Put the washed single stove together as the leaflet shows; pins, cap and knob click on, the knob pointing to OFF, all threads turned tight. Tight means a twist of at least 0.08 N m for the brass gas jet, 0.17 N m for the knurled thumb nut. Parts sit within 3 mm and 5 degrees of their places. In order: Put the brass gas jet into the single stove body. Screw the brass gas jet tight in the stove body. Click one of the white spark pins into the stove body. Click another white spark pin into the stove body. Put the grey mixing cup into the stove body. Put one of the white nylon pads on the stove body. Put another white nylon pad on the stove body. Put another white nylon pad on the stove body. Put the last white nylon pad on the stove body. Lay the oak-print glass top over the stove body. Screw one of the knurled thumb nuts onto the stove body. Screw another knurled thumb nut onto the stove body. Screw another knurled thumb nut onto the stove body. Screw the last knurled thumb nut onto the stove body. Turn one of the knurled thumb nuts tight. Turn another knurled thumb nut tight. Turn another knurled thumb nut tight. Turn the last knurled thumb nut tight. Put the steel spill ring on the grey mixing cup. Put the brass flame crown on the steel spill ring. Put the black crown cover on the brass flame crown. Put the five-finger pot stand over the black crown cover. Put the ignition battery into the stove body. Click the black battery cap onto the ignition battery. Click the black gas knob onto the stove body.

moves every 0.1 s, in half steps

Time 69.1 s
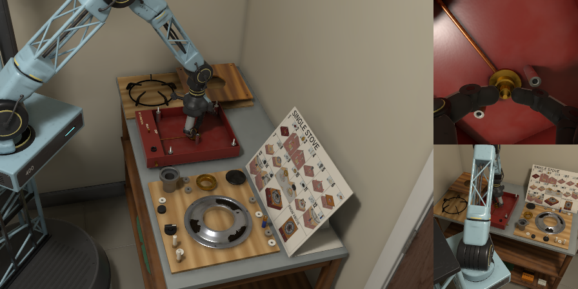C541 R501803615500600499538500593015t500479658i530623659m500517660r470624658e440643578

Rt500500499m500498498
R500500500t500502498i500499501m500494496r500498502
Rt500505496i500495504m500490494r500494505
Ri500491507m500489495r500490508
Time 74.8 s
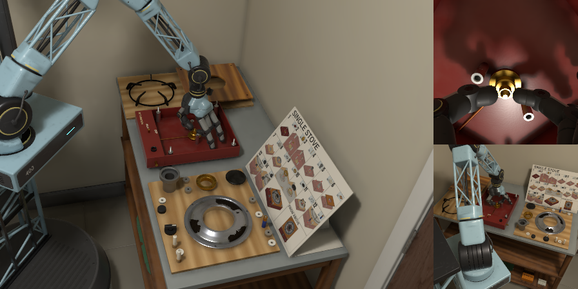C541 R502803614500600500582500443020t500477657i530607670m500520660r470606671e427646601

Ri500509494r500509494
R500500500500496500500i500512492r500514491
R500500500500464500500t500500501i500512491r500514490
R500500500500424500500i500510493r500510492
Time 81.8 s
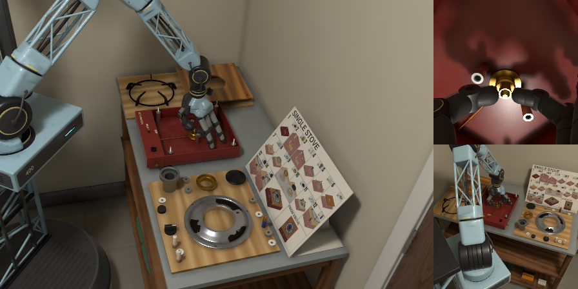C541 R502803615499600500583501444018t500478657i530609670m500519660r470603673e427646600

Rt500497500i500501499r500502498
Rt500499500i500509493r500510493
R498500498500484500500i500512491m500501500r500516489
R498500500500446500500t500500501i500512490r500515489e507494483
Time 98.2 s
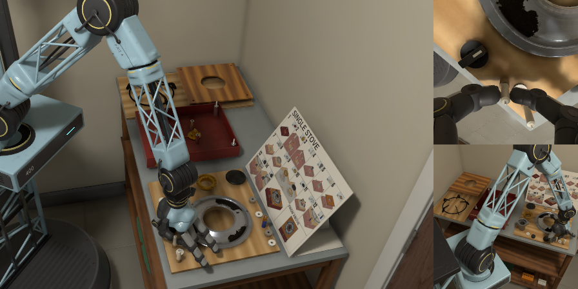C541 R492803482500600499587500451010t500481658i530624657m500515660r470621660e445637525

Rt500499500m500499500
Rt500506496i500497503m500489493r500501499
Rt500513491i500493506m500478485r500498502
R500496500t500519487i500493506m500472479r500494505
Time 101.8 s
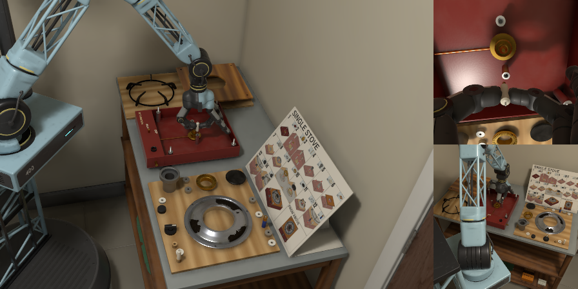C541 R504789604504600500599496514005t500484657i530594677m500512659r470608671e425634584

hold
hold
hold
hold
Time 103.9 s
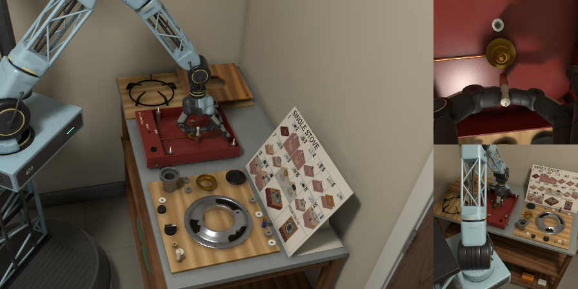C541 R505796604506600501599494515006t500483656i530594677m500512658r470608671e429638586

hold
R500508500
R500498500t500514493m500477487
R500498500t500505498m500491496
Rt500500499m500500499
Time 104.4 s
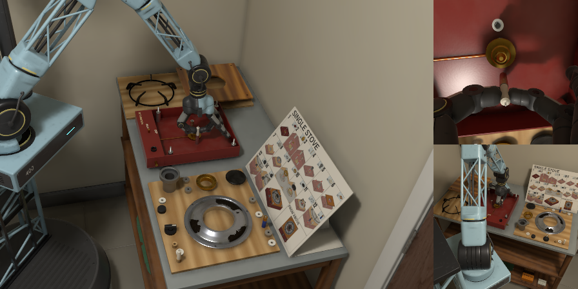C541 R505795604506600500599494515007t500483657i530594677m500513659r470608671e429638586

Rt500499499m500500499
Rt500499499m500500499
Rt500499499m500500499
Rt500497500m500502500
Rt500497500m500502500
Rm500502500
Rt500499500i500507497m500503500r500504497
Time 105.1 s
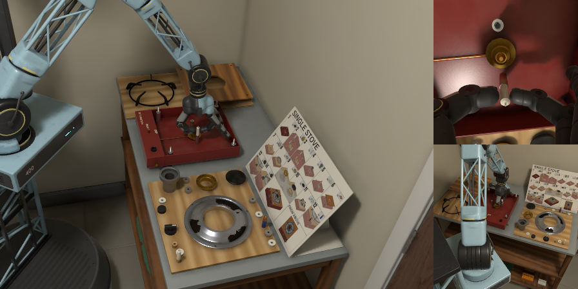C541 R505795604506600500599494515014t500479656i530594677m500516659r470608671e429637586

R500494498t500500501i500517491m500503501r500508495
R500474498i500517490r500506496
R499454494t500499501i500516490m500503501r500511491
R497454468500502500500t500497501i500514490m500504501r500509492
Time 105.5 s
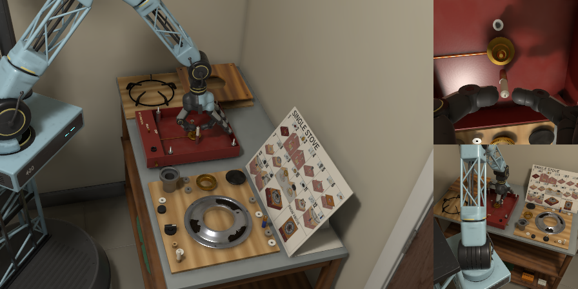C541 R505790604506600500599494515017t500478657i530613667m500519659r470615665e426635584

R496466436i500511491r500509492
R494486408498504502500r500506495
R491498394498504502500i500505496r500504497e505484457
R493504390500504502500m500501500e509486452
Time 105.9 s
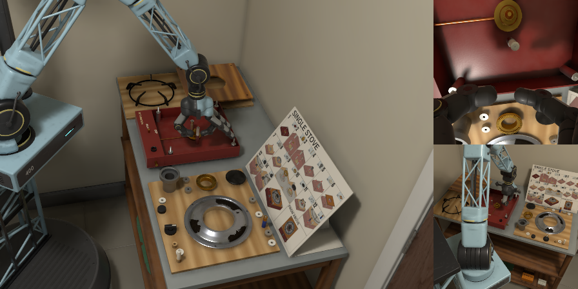C541 R503786586505600500599495512022t500476657i530621661m500522660r470624657e425629575

R493504388500504502500
R490504386498504502500
R491504388498504502500
R493504390500504502500
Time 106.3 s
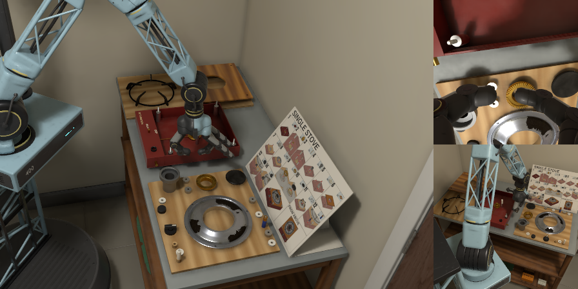C541 R502787561504600500599496509024t500476657i530625657m500522660r470625657e427627563

R493506388500504502500
R493504388498504502500
R491504388498504502500
R491504388e511502452
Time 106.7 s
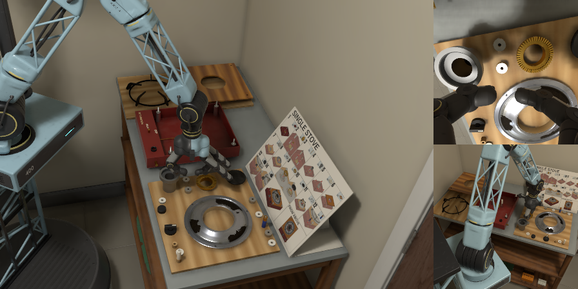C541 R500788537502600500600498507024t500476657i530625657m500522660r470625657e430626549

R493504388500504500500
R493504390498506502500
R493504390
R493504390500504502500
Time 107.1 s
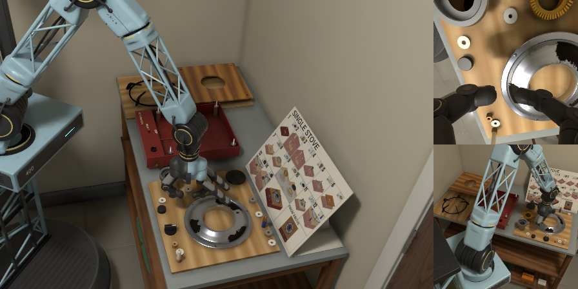C541 R499789512501600500600499504024t500476657i530625657m500522660r470625657e433627538

R491504388500504502500
R491506388498504500500
R493504390498504500500
R491504392498504502500e515514451
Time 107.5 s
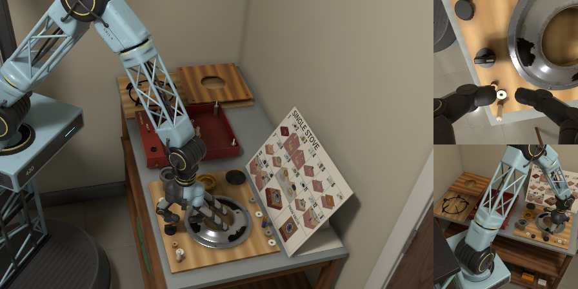C541 R497790488501600500600499501024t500476657i530625657m500522660r470625657e435629524

R492504398500504502500e515516455
R494504420
R495502442498502500500
R497500470
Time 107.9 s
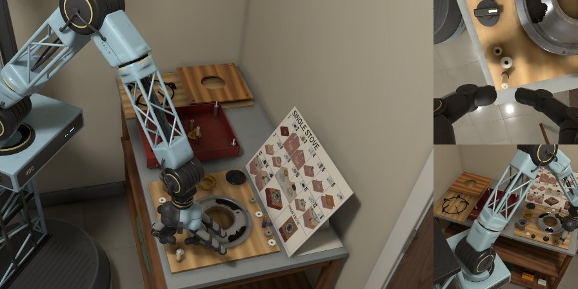C541 R495791470499600500600501499024t500476657i530625657m500522660r470625657e438632516

R500500490
hold
hold
R501516504
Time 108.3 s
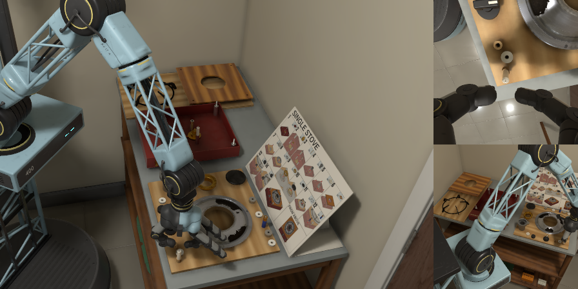C541 R495791469499600499600501498024t500476657i530625657m500522660r470625657e438632515

R501534506502500498500
R501544504
R500544502
R500538502
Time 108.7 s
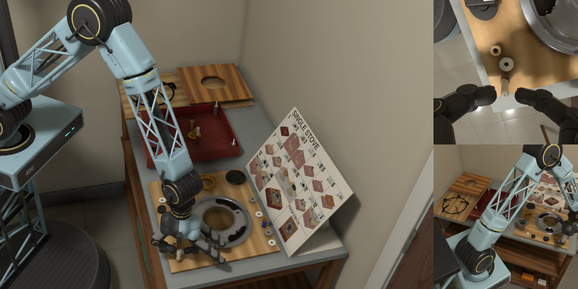C541 R496800470500600500600500498024t500476657i530625657m500522660r470625657e442636512

R500530500500500500500
R500516500
R500504500
hold
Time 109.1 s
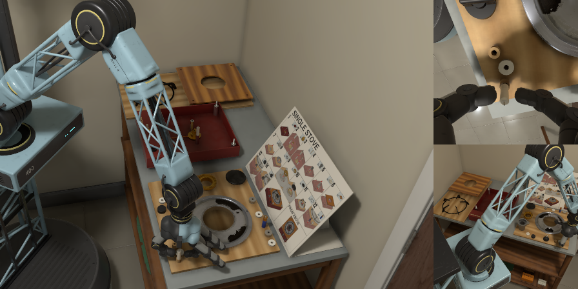C541 R495803469500600500600500498024t500476657i530625657m500522660r470625657e444639511

Rt500502500m500498500
Rt500505500m500495500
Rm500495500
Rt500504500m500495500
Rt500503500m500495500
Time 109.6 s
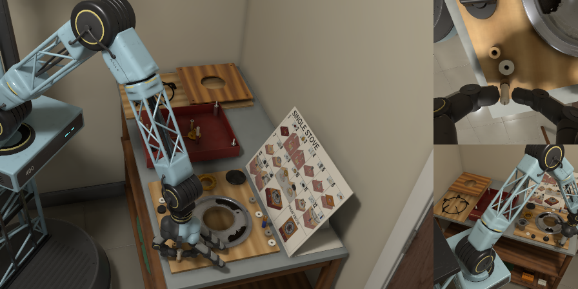C541 R495803469500600500600500498014t500480657i530625657m500518660r470625657e444639511

Rt500503500m500495500
Rt500503500m500495500
Rt500499500m500499499
Rt500506496i500497503m500488493r500497502
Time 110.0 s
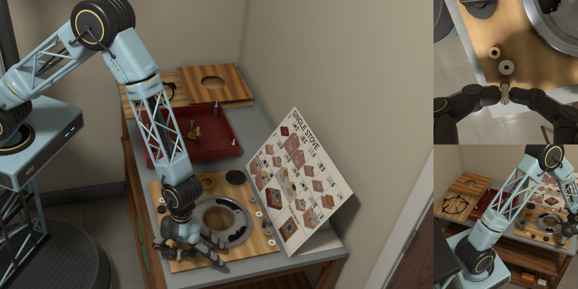C541 R495803469500600500600500498009t500482658i530625657m500514661r470625657e444639511

Rt500513492i500493506m500478485r500494505
R500498500t500518488i500493506m500472479r500493506
R500482500i500492506m500473481r500492506
R500462500t500518489i500492506m500471480r500492506
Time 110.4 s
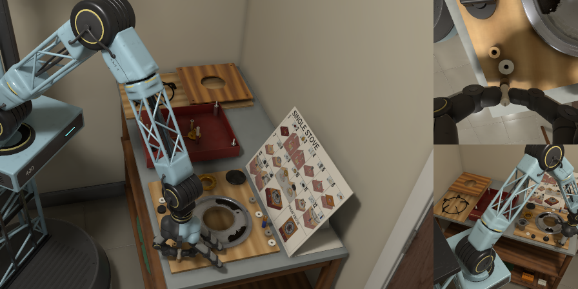C541 R496802469500600500600500498006t500483656i530617663m500512659r470617663e444638511

R500448500t500518490i500492506r500492506
R500448500i500492505r500492505
R500466500i500492505r500492505
Ri500493504r500492505
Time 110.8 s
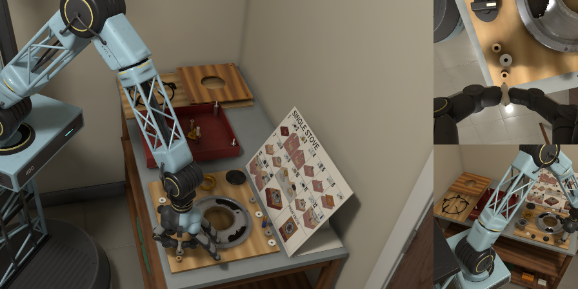C541 R496792470500600500600500498005t500484657i530607670m500512659r470607670e438632514

Ri500492504r500492505
hold
R498496502i500494503
R500478510i500494503
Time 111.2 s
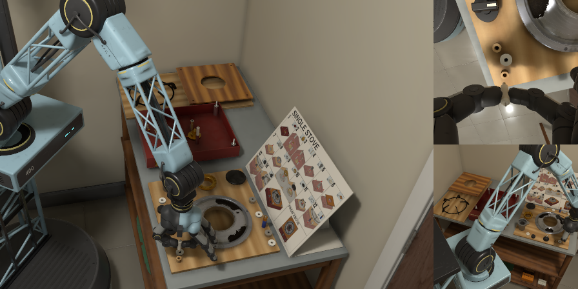C541 R496792470500600500600500498005t500484657i530599674m500512659r470600675e438632514

R499460522
R501458557
R504468588
R503482607500502500500e480480566
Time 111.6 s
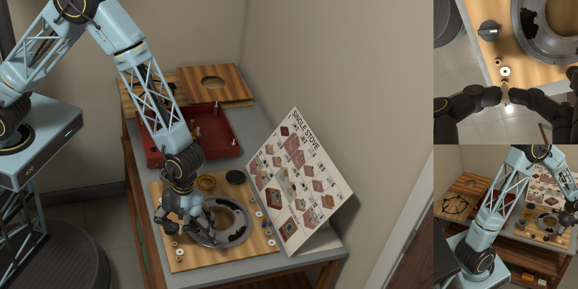C541 R496784481500600500600500498005t500484657i530595676m500512659r470599675e432627522

R502494613
R502500615
R504500617500500500500
R504500617500502500500
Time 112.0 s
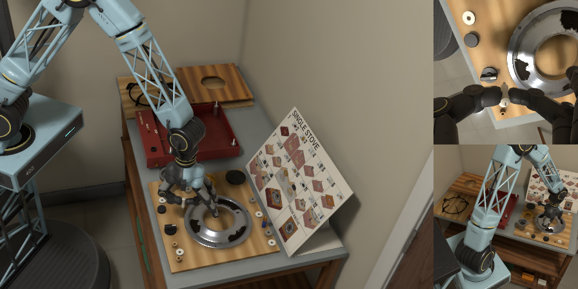C541 R496783506501600500600499497005t500484657i530595676m500512659r470599675e429624536

R502500617
R502500615
R504500615502502498500
R504500615e487500559
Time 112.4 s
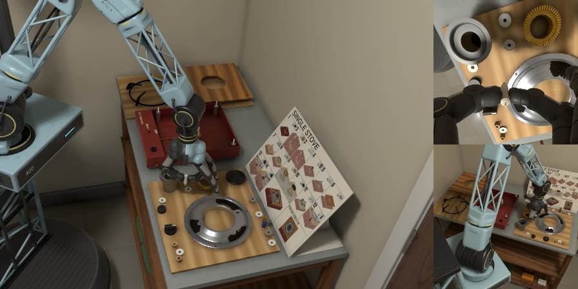C541 R497783532501600500600499496005t500484657i530595676m500512659r470599675e426623548

R502500615
R502500617
R502500615502502500500
R502498615
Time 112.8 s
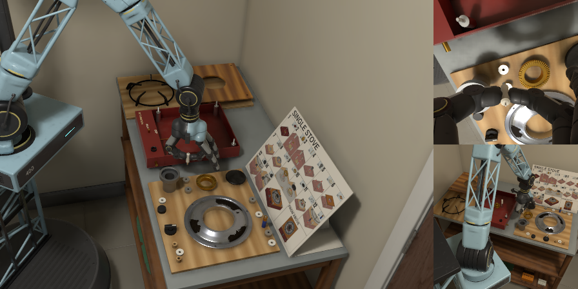C541 R497783557502600500600498494005t500484657i530595676m500512659r470599675e423624561

R504500615
R504500615500500498500
R502500615500502498500e486514565
R500500615
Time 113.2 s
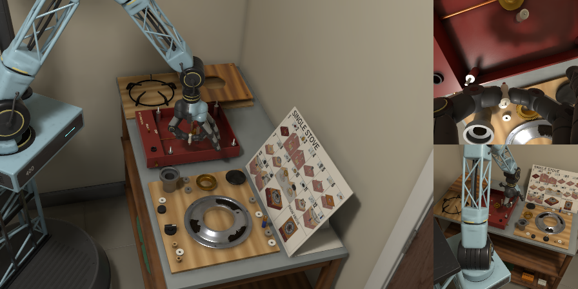C541 R498783582502600499600498493005t500484657i530595676m500512659r470599675e421626574

R502500615
R504500615502500498500
R504500615502502498500
R503506611
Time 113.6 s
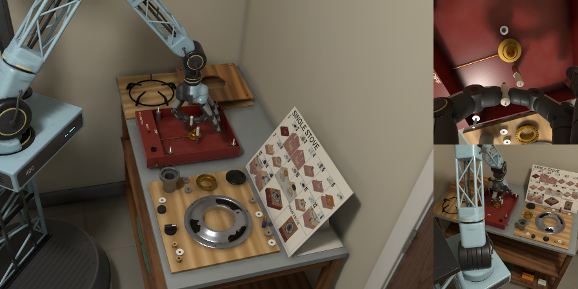C541 R498783608503600499600497492005t500484657i530595676m500512659r470599675e419631586

R502514601
R502526575
R501532546
R501522518
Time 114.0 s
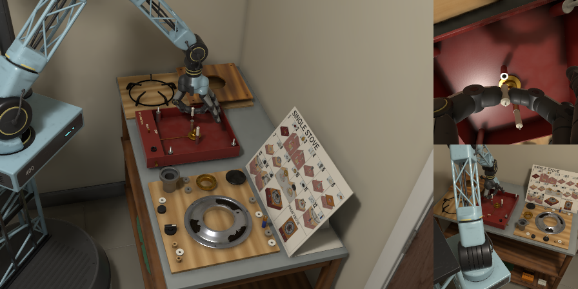C541 R499788625503600499600497492005t500484657i530595676m500512659r470599675e420638596

R499506504
hold
hold
hold
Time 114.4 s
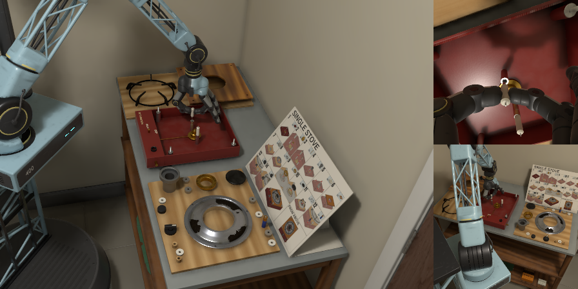C541 R499789626503600500600497492005t500484657i530595676m500512659r470599675e420638596

hold
R502498498
hold
hold
hold
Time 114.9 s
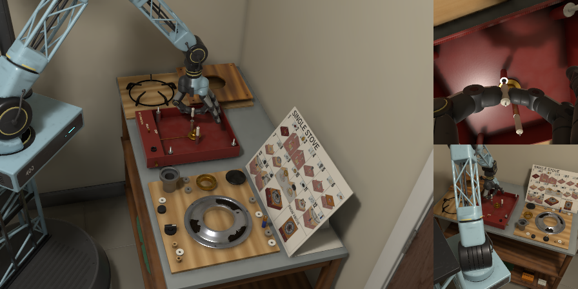C541 R499789625503600500600497492005t500484657i530595676m500512659r470599675e420638596

R498508498498502498500
R498518498497502496500
R498522500
R500518500
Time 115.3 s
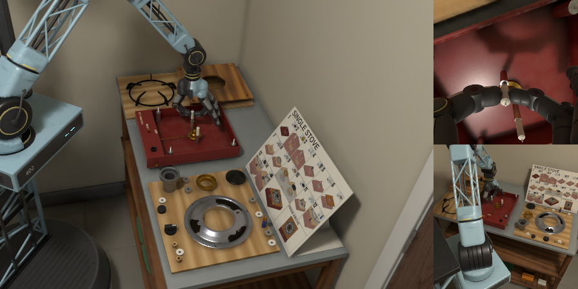C541 R499793625505600499599495491005t500484657i530595676m500512659r470599675e420639597

R500510498e500508512
Re498506510
hold
hold
